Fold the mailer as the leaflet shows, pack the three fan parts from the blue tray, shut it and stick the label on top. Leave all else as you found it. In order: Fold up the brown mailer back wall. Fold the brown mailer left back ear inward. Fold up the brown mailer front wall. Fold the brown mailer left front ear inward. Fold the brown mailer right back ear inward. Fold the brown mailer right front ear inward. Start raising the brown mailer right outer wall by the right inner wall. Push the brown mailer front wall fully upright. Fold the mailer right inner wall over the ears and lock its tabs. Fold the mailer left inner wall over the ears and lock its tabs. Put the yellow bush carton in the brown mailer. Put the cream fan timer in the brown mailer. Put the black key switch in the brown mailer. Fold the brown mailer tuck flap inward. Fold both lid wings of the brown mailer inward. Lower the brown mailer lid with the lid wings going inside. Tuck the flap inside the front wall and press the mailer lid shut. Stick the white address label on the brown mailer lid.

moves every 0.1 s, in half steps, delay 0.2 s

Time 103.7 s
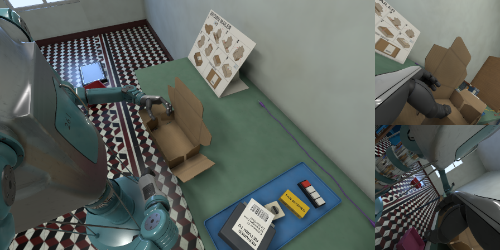C552 R468653302506590543450466580050t515514624i521579625m504579625e438598210 L466646380537514408408517466051t517486624i521421625m503420625e363624392

Lt489501499
hold
Lm496501500
hold
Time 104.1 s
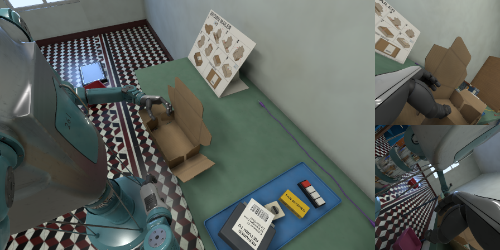C552 R469653300507589544450464579050t515514624i521579625m504579625e437598210 L466646380537514408408516466051t516486624i521421625m504420626e363624392

Lt489501499
R502500503
hold
R502502503 Lt488501498
hold
Lm497501499
R503500501 Lt488501499
R522502497500492500500
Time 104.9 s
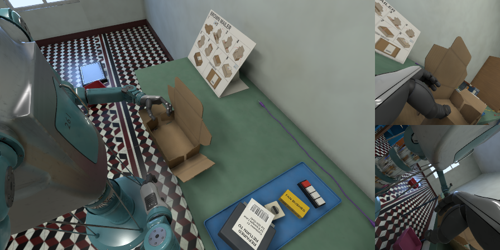C552 R469653300507589544450464579050t515514624i521579625m504579625e437598210 L466646380537514408408516466050t516486624i521421625m504421625e363624392

R548504493500482500500 Lt487501499
R573504488500478500500 Lt487501499
R589506487503478498500
R584510493512492497500
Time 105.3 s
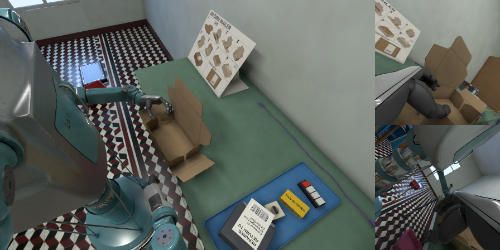C552 R477654299503589545443464574050t515514624i521579625m504579625e445600213 L466646380537514408407516466050t516486624i521421625m504421625e363624392

R569514503523510495500 Lm497501501
R555512512527520497500
R551508519524522501500 Lt486500499
R545492533514518507500 Lt486501499
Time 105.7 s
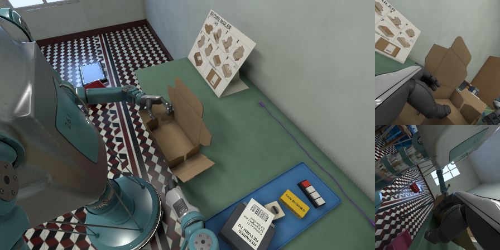C552 R492655299506582557443456569050t515514624i521579625m504579625e449606221 L466646380537514408407516466050t516486624i521421625m504421625e363624392

R535472546504512517500
R525464553497502525500
R515468552501492531500 Lm496500500
R508472549503486534500m499500501
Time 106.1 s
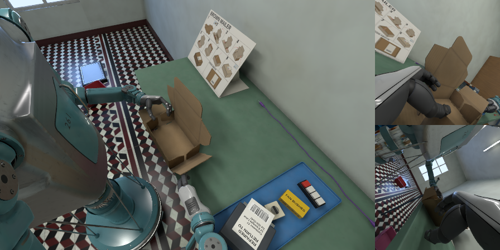C552 R498652306504579561453447571050t515514624i521579625m505579625e454609227 L466646380536514408407515466050t516486625i521421625m504421626e363624392

R503474548506482534500
R499478550506482532500 Lt486501498
R494480554507482529500m500501500
R488482558508486523500
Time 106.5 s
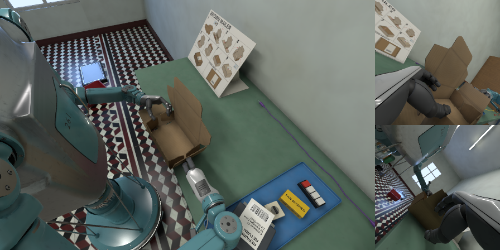C552 R499646316479575562460435565050t515514624i521579625m504579626e464611239 L466646380536514408407515466050t516486625i521421625m504421626e363624392

R482484560506490517500 Lt485501498m497500499
R478492557500494507500
R474500552489498498500i500501500e502504511
R478508543478500488500m500501500
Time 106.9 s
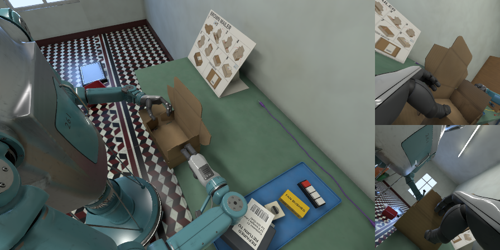C552 R494642329462568562464427558049t515514624i521577625m504579625e467613249 L466646380536514408407515466050t516486625i521421625m504421625e363624393

R483514533469500482500i500503500 Lm496499500
R488516522467500479500
R494516516465500480500i500501500 Lt485501498m496499501
R497518509465500480500i500499500m500502501
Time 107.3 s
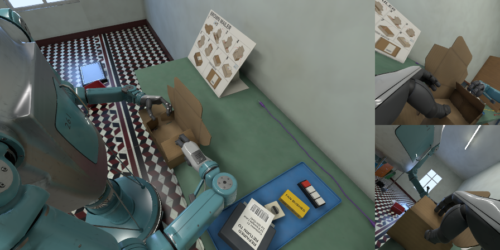C552 R490643335469581550458441569049t515514624i521580625m504578625e469611248 L466646380536514408407515466050t516485624i521421625m504421625e363624393

R500518507465500480500i500499500m500502501
R501522504465500480500
R501524502466500481500
R501520502477500486500 Lt484502498
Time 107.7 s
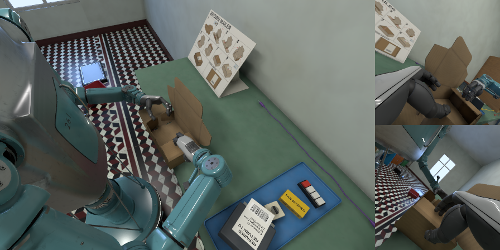C552 R490647336484595526450469581050t515514624i521579625m504580625e473608247 L466646380536514408407515466050t516485624i521421625m504420626e363624392

R503512501
hold
Lt484502497m497501499
Rm500499500
